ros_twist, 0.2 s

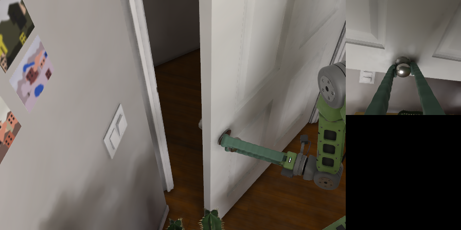R 199 -584 907, 60 -79 -11, -30 -10 -95, 53. Camera 628 -14 2297, -20 -47 -86, -87 49 -7

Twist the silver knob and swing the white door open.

twist: {linear: {x: -0.075, y: 0.197, z: 0.000}, angular: {x: -0.02, y: 0.02, z: 0.26}}
gripper: {position: 0.045}
